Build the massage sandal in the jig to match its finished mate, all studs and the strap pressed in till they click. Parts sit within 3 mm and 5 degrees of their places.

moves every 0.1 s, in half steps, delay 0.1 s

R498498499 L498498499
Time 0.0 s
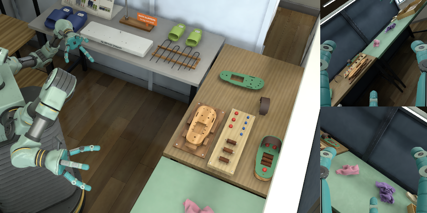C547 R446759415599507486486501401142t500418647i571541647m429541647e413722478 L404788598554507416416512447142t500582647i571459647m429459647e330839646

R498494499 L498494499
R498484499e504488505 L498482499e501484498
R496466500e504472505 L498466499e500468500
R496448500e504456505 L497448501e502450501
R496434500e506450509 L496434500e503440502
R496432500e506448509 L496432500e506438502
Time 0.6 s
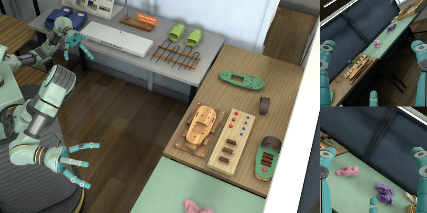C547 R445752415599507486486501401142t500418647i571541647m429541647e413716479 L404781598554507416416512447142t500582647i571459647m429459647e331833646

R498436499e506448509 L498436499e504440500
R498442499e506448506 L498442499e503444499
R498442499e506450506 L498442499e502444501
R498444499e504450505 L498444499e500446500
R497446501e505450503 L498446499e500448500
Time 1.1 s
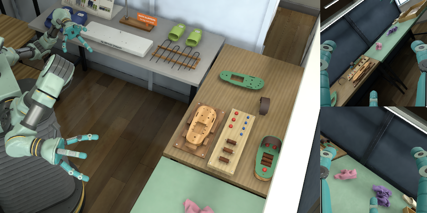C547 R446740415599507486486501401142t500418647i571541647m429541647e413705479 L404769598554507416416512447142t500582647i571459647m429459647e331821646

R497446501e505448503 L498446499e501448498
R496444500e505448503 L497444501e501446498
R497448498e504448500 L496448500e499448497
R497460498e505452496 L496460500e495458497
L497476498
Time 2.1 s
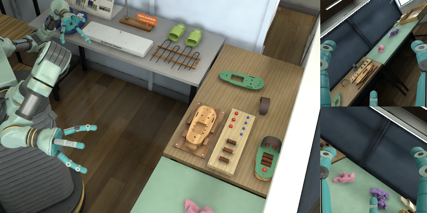C547 R446729415599507486486501401142t500418647i571541647m429541647e413692478 L404758598554507416416512447142t500582647i571459647m429459647e330809646

hold
B502501498
B506503492
B512505484
B518508475
R501496506 B525510467
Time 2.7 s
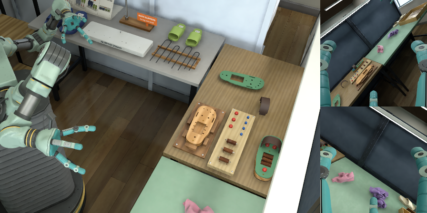C547 R443729413598507482482501402142t500418647i571541647m429541647e414692478 L409757598551507414414512450142t500582647i571459647m429459647e338809649

B531513458
B536515451
B541517443
B547518437
B552520431
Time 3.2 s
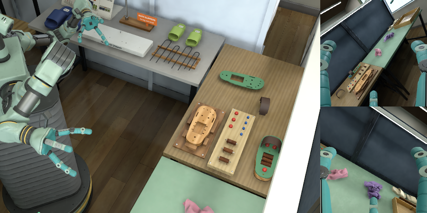C547 R437729410594507468467501405142t500418647i571541647m429541647e418692478 L431757598537507408408512464142t500582647i571459647m429459647e373809660

B555521426
B558522422
B561523418
B564524415
B566525412
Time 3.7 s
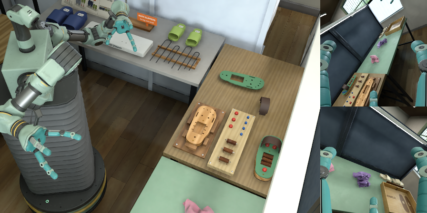C547 R422729406581507441441501419142t500418647i571541647m429541647e423692477 L472757588509507401401512492142t500582647i571459647m429459647e429809664

B567525412
B566524412
B566524412
B565524413
B563524416
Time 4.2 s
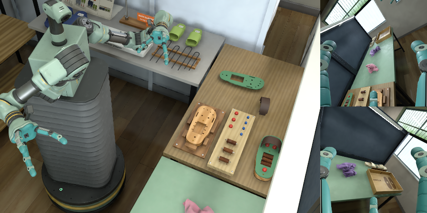C547 R407729407559507420420501441142t500418647i571541647m429541647e429691474 L509757565478507403403512522142t500582647i571459647m429459647e491809650

B560522419
B557521423
B554520428
B550520434
B545518439
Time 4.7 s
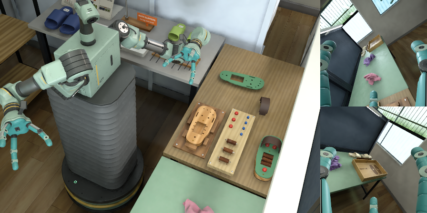C547 R394729410537507407407501463142t500418647i571541647m429541647e432691470 L534758537454507412412512547142t500582647i571459647m429459647e538809624

B540516446
B534514453
B528512462
B522510470
B516507478
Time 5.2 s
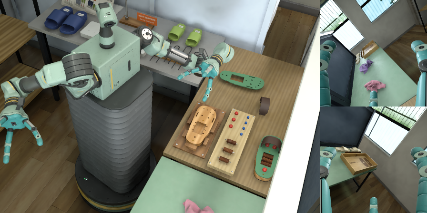C547 R388729414523507403403500477142t500418647i571541647m429541647e434691468 L544758519442507419420512559142t500582647i571459647m429459647e562809604

B510504486
hold
hold
hold
hold
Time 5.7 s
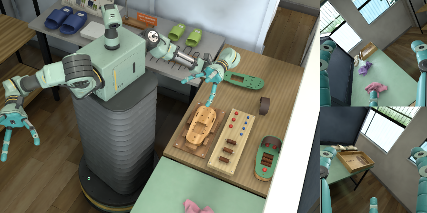C547 R385729415519507402402501481142t500418647i571541647m429541647e434691467 L545757515439507421422512561142t500582647i571459647m429459647e566809600

hold
hold
hold
hold
hold
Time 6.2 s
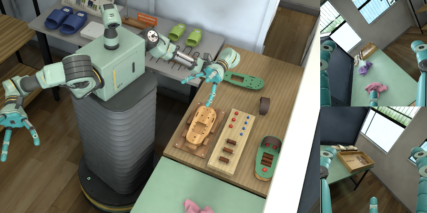C547 R386729415520507402402501480142t500418647i571541647m429541647e435691467 L546757514439507421422512561142t500582647i571459647m429459647e566809600

hold
hold
hold
L515508491512498503500t500498500i498501500m502501500
L532520480523496508500t500490500i491505500m509505500
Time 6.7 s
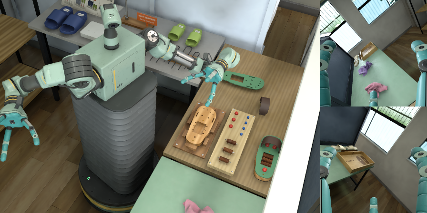C547 R386729415519507402402501481142t500418647i571541647m429541647e435691467 L546758514439508421422511561142t500582647i571459647m429459647e566809600

L551534469538490511500t500488500i490506500m510506500
L561544461546488513500t500489500i490506500m510506500
L568550458552484515500t500492500i491505500m509505500
L568554458554480516500t500494500i490506500m510506500
L565556461556476517500t500495500i490506500m510506500
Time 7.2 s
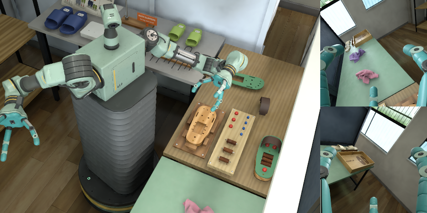C547 R386729415519507402402501480142t500418647i571541647m429541647e435691467 L558767506444526422417486555113t500566647i555468647m445468647e570800599

L562558464554474516500t500495500i490505500m510506500
L558560466552472515500t500493500i490506500m510506500
L554562468551470514500t500492500i490506500m510506500
L550564470551468514500t500492500i490506500m510506500e506472473
L545566474549464513500t500492500i491505500m509505500
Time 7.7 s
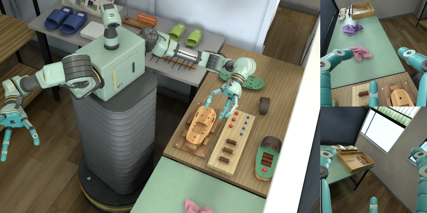C547 R386729415519507402402501481142t500418647i571541647m429541647e435691467 L571782498455551427412459524081t500555647i539477647m461477647e573791596

L540566478547462512500t500491500i496502500m504502500
L536568481546460510500t500491500i496502500m504502500
L534570484543458511500t500489500
L530572486541456510500t500493499i487508497m513507497
L526574489540454509500t500497500i499501500m501501500
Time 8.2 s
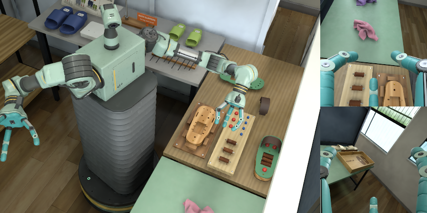C547 R386729415519507402402501481142t500418647i571541647m429541647e434691467 L578796495468568434414450489063t500542647i533481647m467481647e574788591

L523574491537454505500t500498500
L519578496536452504500i505497501m495497501
L514580500534450503500e491520480
L511582502531448503500
L507584504529446502500
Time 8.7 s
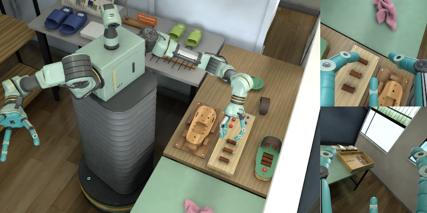C547 R386729415519507402402501481142t500418647i571541647m429541647e434691467 L583812494486583446427454450063t500540647i534481647m466480647e572791588

L503584507526446500500
L498584511525446497500
L495578511521448497500e493518493
L494570513517454496500e496508495
L496546509511470498500
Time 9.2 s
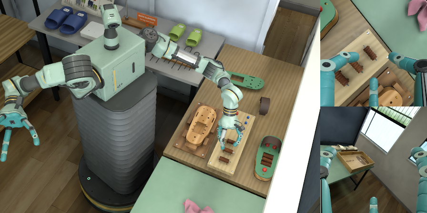C547 R386729415519507402402501481142t500418647i571541647m429541647e435691467 L584829495504591458451466420063t500540647i534481647m466480647e571795587

L497524508506484499500
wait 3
L499496502
hold
hold
L498494503
hold
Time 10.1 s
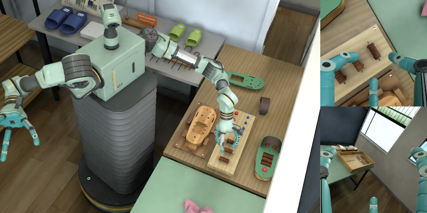C547 R386729415519507402402501481142t500418647i571541647m429541647e434691467 L584833496507592461456468416063t500540647i534481647m466480647e571795587

hold
hold
hold
L499506490502502508500
L501518477502502516500
L502530461504504527500
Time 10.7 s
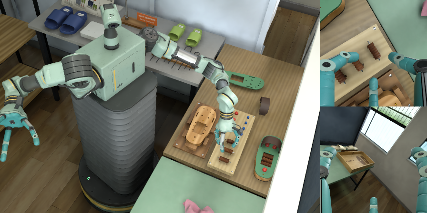C547 R386729415519507402402501481142t500418647i571541647m429541647e434691467 L584833496506592462457468416063t500540647i534481647m466480647e570795585

L503538454504504531500
L500538455504506531500
L501538462503504525500
L499534476501504517500
L500530488
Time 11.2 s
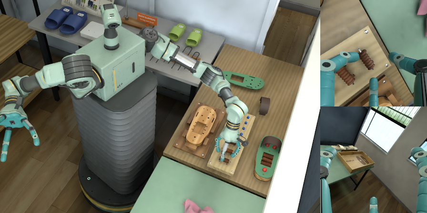C547 R386729414520507402402501480142t500418647i571541647m429541647e434691467 L583841487486592464461462416063t500540647i534481647m466480647e567795573

L499520497501500503500
hold
hold
hold
hold
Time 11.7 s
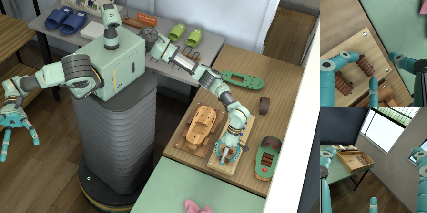C547 R386729415519507402402501481142t500418647i571541647m429541647e434691467 L584844486484592465462461416063t500540647i534480647m466480647e566796572

Lt500491500i493504500m507504500
Lt500496499i495503499m505503499
Lt500485496i481511494m519511494
Lt500495500i496502500m504503500
Lt500497501i502498501m498498501
Lt500499500i493501499m507501499
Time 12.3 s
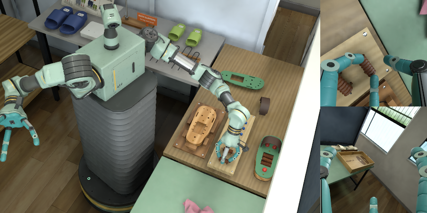C547 R386729415519507402402501480142t500418647i571541647m429541647e434691467 L584844486484592465462461416043t500528645i527487646m473487646e566796572

Lt500484494i476512490m524512490
Lt500473487i464520479m535520479
Lt500478489i466517480m534517480
Lt500514506i500495501m501495501
Li500488503m501488503
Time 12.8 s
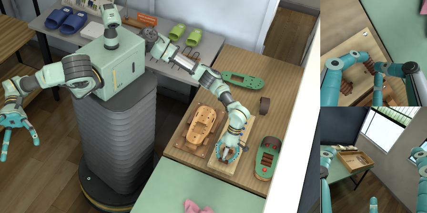C547 R386729414519507402402501481142t500418647i571541647m429541647e434691467 L584845486484592465462461416025t500508637i526498644m473498645e566796571

L498496503i500486503m501486503
Li499490502m501490502
Li498491501m502491501
Li497493500m502493500
hold
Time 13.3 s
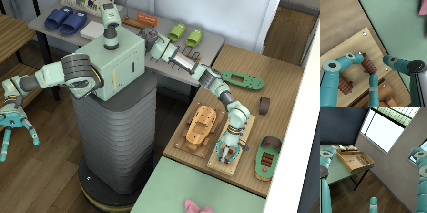C547 R385729415520507402402501480142t500418647i571541647m429541647e435691467 L584844486484592465462461416045t500528647i527483648m474482648e566796572

Li497498499m503499499
Li496500499m504500499
L496494502i495501499m505502499
L495480504498500499500i495502499
L485466516500500493500i494503499m505503499
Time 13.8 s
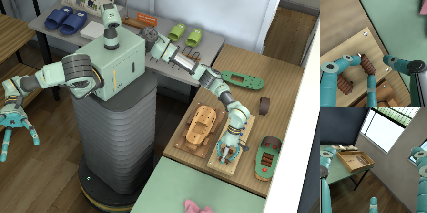C547 R386729415520507402402501480142t500418647i571541647m429541647e434691467 L584843486484592465462462416046t500528647i525479647m475479647e566796572

L469456537498498484500i495504499m504504499
L453456562501496477500i501505500m499505500
L438460581500494474500i503504500m497504500e519514588
L431468591501496477500
L429476595i502501500
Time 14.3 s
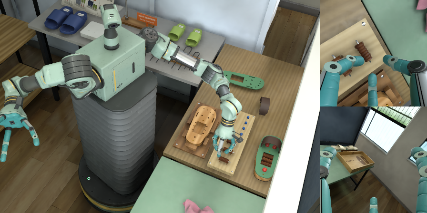C547 R385729415519507402402501481142t500418647i571541647m429541647e434691467 L575836497498594465459467415040t500528647i524485646m476485646e570797586

L429482595
L430490598502500504500
L430496598501502513500
L431502599500504522500e492524583
L438508589500504526500
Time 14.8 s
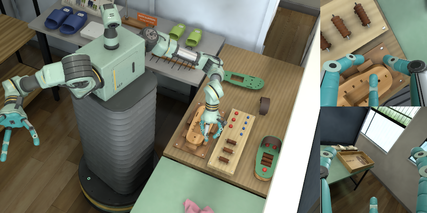C547 R386729415520507402402501480142t500418647i571541647m429541647e434691467 L562834514499594465459467415041t500528647i525486646m475485646e571799604

L448516573500504526500
L465516551500504522500
L480510527
hold
hold
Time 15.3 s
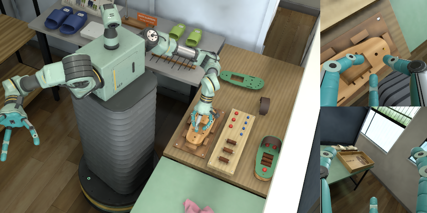C547 R386729415519507402402501480142t500418647i571541647m429541647e435692467 L554837526484592465462461416041t500528647i525486646m475485646e568803614

hold
hold
L508490488500498493500t500505500i504498500m496498500
L520482473501498484500t500511500i509495500m490495500
L538476446501496472500i509495500m491495500
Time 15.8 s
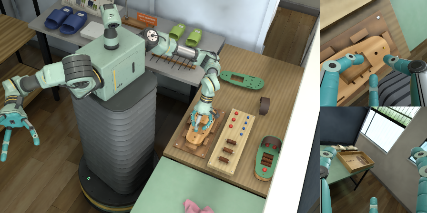C547 R386729415520507402402501480142t500418647i571541647m429541647e435692467 L555836525487593465461462416049t500533647i528484647m472484647e569802612

L553476425501496465500
L564480408502496468500
L572484399501498477500
L576492397499500490500e505468408
L579498396496502502500
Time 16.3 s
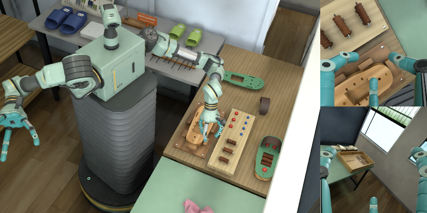C547 R386729414519507402402501481142t500418647i571541647m429541647e435692467 L570833505504594466457471415063t500539647i534480647m466480647e572795595

L579504401496504517500
L574510407497506527500
L563516424498506532500
L548518441498506529500
L529514466497504519500
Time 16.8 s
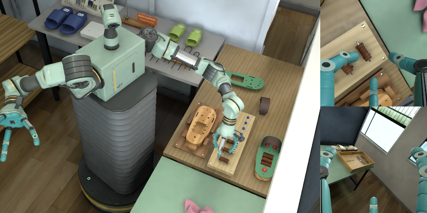C547 R386729414519507402402501481142t500418647i571541647m429541647e435692467 L582836488485593466460463416063t500539647i534480647m466480647e569791576

L513506484
hold
hold
hold
hold
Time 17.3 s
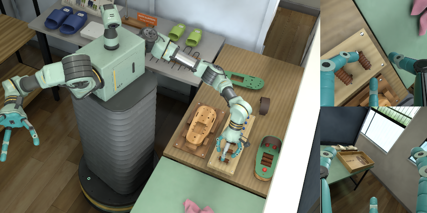C547 R385729415519507402402501481142t500418647i571541647m429541647e434691467 L583836486483592465460461417063t500539647i534480647m466480647e568791573

hold
hold
hold
hold
L497516501
L497534498501498503500
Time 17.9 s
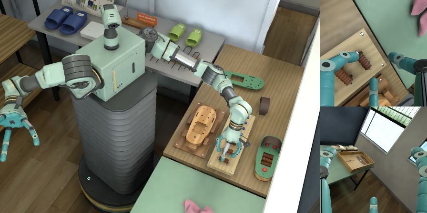C547 R386729415519507402402501480142t500418647i571541647m429541647e435691467 L583837486483592465460461417063t500539647i534480647m466480647e568791573

L497548498
L497544498
L497530501
hold
hold
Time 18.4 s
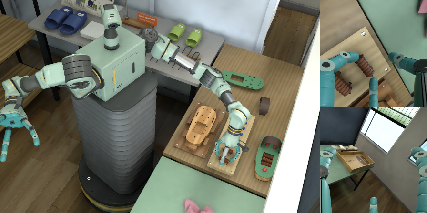C547 R386729414520507402402501480142t500418647i571541647m429541647e435691467 L583845486482592465461461417063t500539647i534480647m466480647e567795572

hold
Lt500496500i496502500m504502500
Lt500492500i493504500m507504500
Lt500491498i489507497m511507497
Lt500498500i498501500m502501500
Lt500497499i495502499m505502499
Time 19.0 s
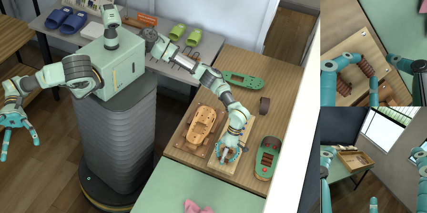C547 R386729414520507402402501480142t500418647i571541647m429541647e435691467 L583845486482592465461461417049t500531646i529485646m471485646e567795572

Lt500485495i480510492m520510492
Lt500472488i465519481m534518481
Lt500471485i461521474m539520475
Lt500484491i465513479m538516477
Lt500521511i502486505m503495502
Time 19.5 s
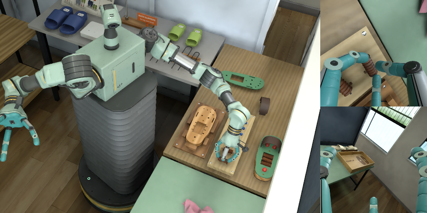C547 R386729415520507402402501480142t500418647i571541647m429541647e435691467 L583845486482592465461461417022t500504634i524504641m472493645e567795572

Li504476508m503493502
Lt500525512i506472510m503493502
Lt500509503i503481504m504494501
Lt500501500i499488502m505493501
Lt500499500i497493500m505493501
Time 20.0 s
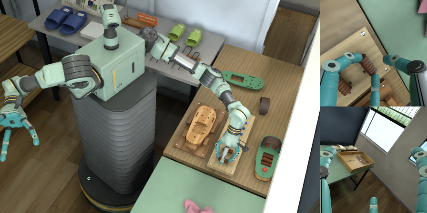C547 R385729415519507402402501481142t500418647i571541647m429541647e435692467 L583844486482592465461461417047t500529647i530480649m473488647e567794572

Lt500500499i495498499
Lt500501500i493500498
Li493505498
L499500502i492507497m505498499
L496490502499500497500i492508497m505499499
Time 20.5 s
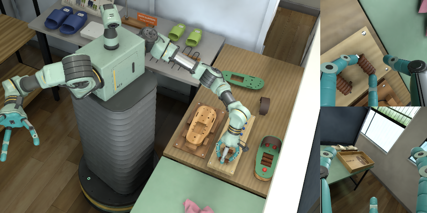C547 R386729415520507402402501480142t500418647i571541647m429541647e435692467 L583844486482592465461461417050t500529647i530475649m474483648e567794572

L492476509499498494500i489507497m505500499
L478462526499498487500i490507497m506501499
L463454550499496480500i493506498m505503499e519506567
L446454572500494474500i502503500m499503500e521508585
L435462586500494474500i504501501m497503500e518510590
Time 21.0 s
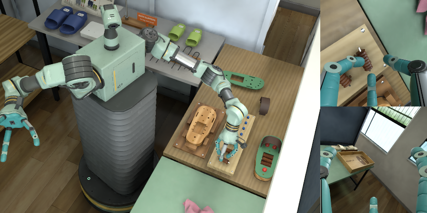C547 R386729414519507402402501481142t500418647i571541647m429541647e434691467 L579838492492593465459464416038t500529647i521486645m479484647e570794581

L430470593500496481500i504500501e516506589
L428478596502498489500m498501500e511506586
L430486598501500498500
L430492598502500508500
L433498597501502517500
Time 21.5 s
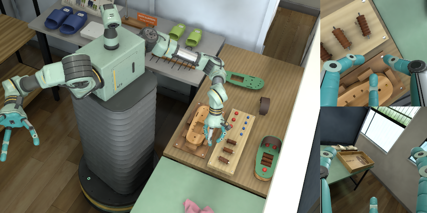C547 R386729415520507402402501480142t500418647i571541647m429541647e435691467 L567834508501594465458468415041t500529647i524486646m476486647e572796599

L435506594501504524500
L442512582500506526500
L456516564498504525500
L472512539
hold
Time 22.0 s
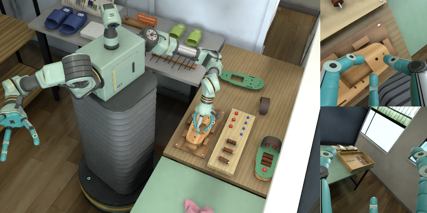C547 R386729415520507402402501480142t500418647i571541647m429541647e435691467 L555836525486592464461462416041t500529647i524486646m475486647e570800614

hold
hold
hold
L500496500i501499500m499499500
L508488488500502493500t500509500i508495500m492495500
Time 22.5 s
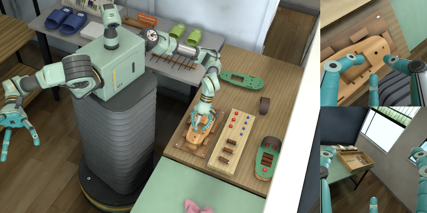C547 R386729415520507402402501480142t500418647i571541647m429541647e435691467 L554837526484592464462461416041t500529647i524486646m475486647e570800615

L518480471501504484500t500510500i510494500m490494500
L534476448502504471500
L549476427502504463500
L560480410501504465500
L567484400500506474500e505478403
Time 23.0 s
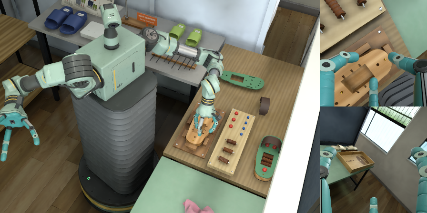C547 R386729415519507402402501481142t500418647i571541647m429541647e435691467 L563833514501594466453470417063t500539647i534480646m466480647e572795603

L572492396497508486500
L575498396497510498500
L575504399497512512500
L574510405496514524500
L561516420496516528500
